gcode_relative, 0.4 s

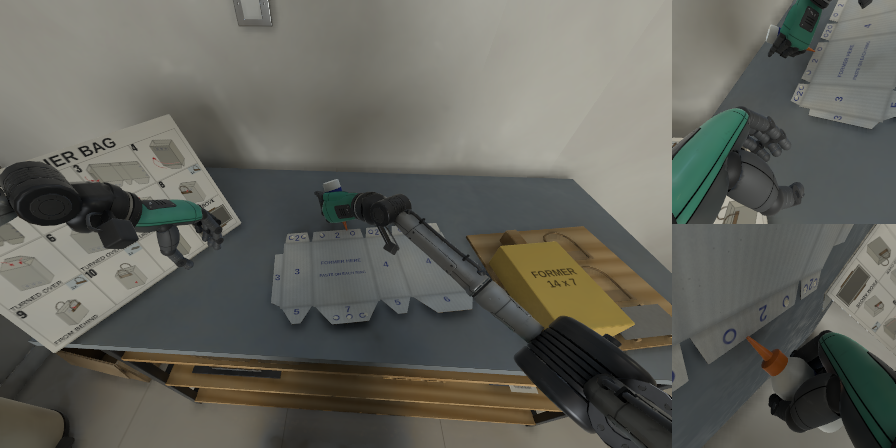R 699 -4 59, 94 5 -33, -16 94 -31, 3, tips 16 34 123, 20 54 125, 4 49 122, -12 53 120, -27 88 110. L 467 248 128, -2 -2 -100, -83 56 1, 40, tips 15 -19 124, 21 -75 125, 4 -74 125, -13 -75 122, -27 -77 109. Base. Head 0 34. Camera 169 0 495, 71 0 -70, 0 -100 0

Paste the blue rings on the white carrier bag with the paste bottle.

T1 G91 G1 X1.4 Y-7.6 Z-7.8 A0.1 B0.0 C-0.2 S0.0
T1 M100 (index) 0.7 -1.4 -1.1
T2 G91 G1 X0.0 Y0.0 Z0.0 A0.0 B0.0 C0.0 S39.8
